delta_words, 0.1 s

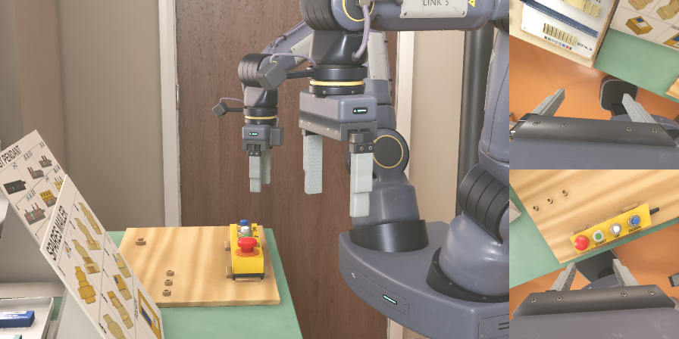R 11 324 1452, 0 100 0, 25 0 97, 70. L 95 205 852, 0 100 0, -36 0 93, 110. Base. Camera 523, 0 20 98, 100 0 0

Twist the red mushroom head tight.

done
